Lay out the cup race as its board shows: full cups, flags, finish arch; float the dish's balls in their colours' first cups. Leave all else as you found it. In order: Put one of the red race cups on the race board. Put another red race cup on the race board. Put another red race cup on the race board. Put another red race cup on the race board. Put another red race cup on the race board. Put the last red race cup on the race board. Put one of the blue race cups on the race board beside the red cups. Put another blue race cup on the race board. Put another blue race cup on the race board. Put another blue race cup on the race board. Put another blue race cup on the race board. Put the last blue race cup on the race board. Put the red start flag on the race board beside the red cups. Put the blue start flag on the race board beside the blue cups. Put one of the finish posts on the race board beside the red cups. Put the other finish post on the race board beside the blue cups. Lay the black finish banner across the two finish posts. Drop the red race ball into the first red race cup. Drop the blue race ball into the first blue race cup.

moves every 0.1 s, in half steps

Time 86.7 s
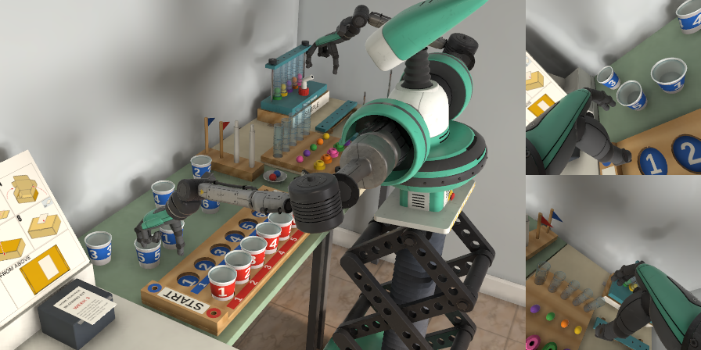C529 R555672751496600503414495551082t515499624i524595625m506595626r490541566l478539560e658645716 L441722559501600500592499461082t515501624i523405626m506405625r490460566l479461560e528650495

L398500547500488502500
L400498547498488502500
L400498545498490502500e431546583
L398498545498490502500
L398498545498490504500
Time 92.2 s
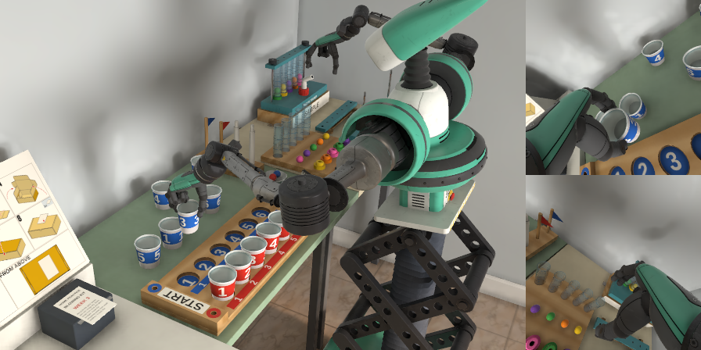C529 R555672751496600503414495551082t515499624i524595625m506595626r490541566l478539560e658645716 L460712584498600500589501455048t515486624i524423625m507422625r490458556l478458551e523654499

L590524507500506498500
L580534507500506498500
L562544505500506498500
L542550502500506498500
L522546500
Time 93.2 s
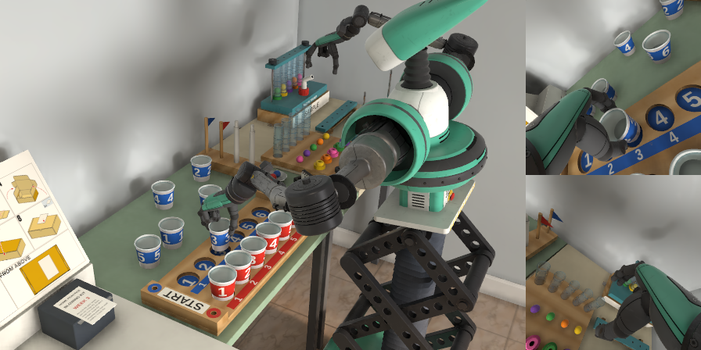C529 R555672751496600503414495551082t515499624i524595625m506595626r490541566l478539560e658645716 L477726585500600500587500450048t515485624i524423625m507422625r490458556l478458551e527652495

hold
L500502500496500502500t501489499i500505500m499506499r500499500
L500506498492500504500
L502512498
L502518498
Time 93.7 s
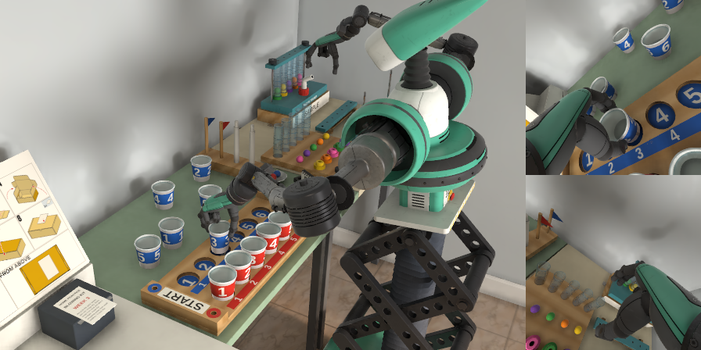C529 R555672751496600503414495551082t515499624i524595625m506595626r490541566l478539560e658645716 L477728584498600497587500450047t515485624i524423625m506423625r490457556l478458551e526653496

L500520500
L500518500
L500510500
hold
hold
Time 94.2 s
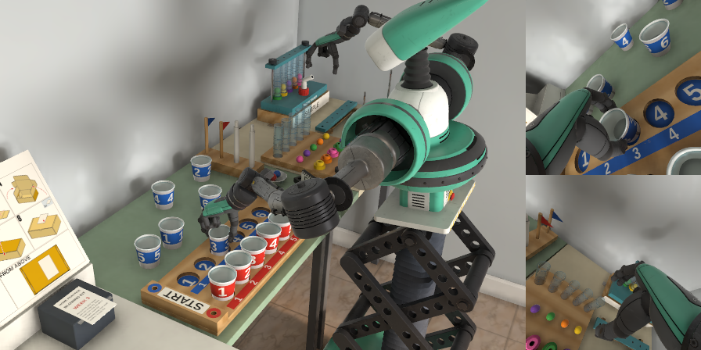C529 R555672751496600503414495551082t515499624i524595625m506595626r490541566l478539560e658645716 L477731584498600497587500450047t515485624i524423625m506423625r490457556l478458551e525654497

L502502500t500492499i499503499m500504499l500500501
Lt500502501i500495501m500495501r500500503l501501503
Lt500513500i500485500m500485500r500503506l501502507
Lt500516500i500483500m500483500r500502505l500502505
Lt500514499
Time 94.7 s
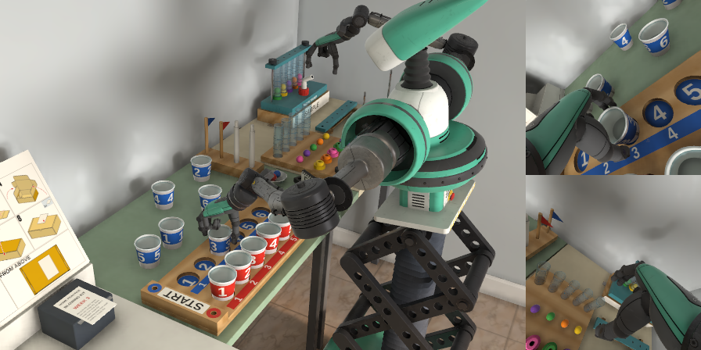C529 R555672751496600503414495551082t515499624i524595625m506595626r490541566l478539560e658645716 L477731584498600497587500450075t515498625i524408626m506408625r490459562l478460557e525655497

Lt500507500r500500502l500500502
Lr500500502
Lr500500502
L500488500r500500502l500500501
L500468500r500500502
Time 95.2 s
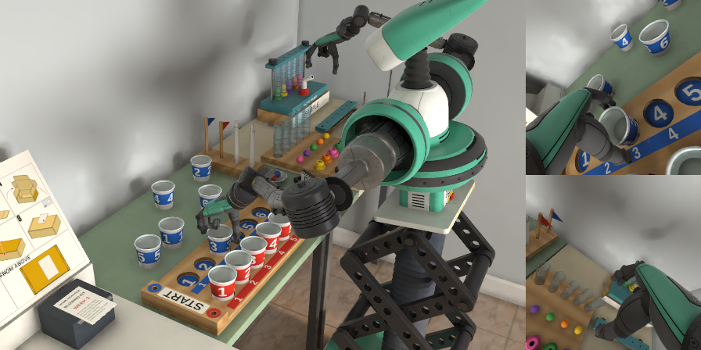C529 R555672751496600503414495551082t515499624i524595625m506595626r490541566l478539560e658645716 L477730585498600497587500450082t515502625i524405625m506405625r490459565l478460559e525654497

L496458504
L490462508l501500501
L476472524
L454482546
L435488563e446542551
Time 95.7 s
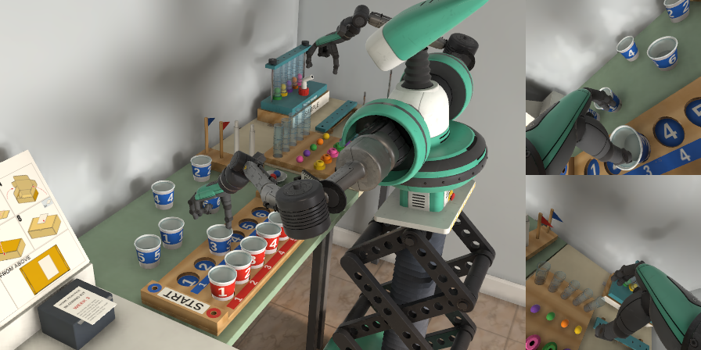C529 R555672751496600503414495551082t515499624i524595625m506595626r490541566l478539560e658645716 L470722591498600497587500450082t515502625i524405625m506405625r490459566l479461560e522657499

L427492571502502500500e443544563
L425492573502502500500e445542571
L427498573e449540576
L425498573502500500500
L425500573
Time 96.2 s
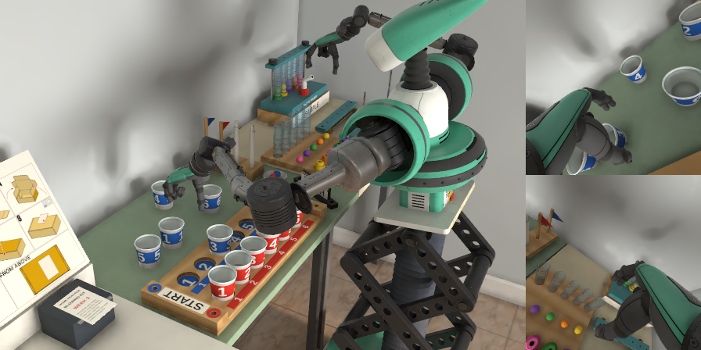C529 R555672751496600503414495551082t515499624i524595625m506595626r490541566l478539560e658645716 L451721611500600498586499449082t515502625i524405625m506405625r490459566l479461560e508667519

L425500573
L425500573502500502500
L425500571504500500500
L425498571
L431500565
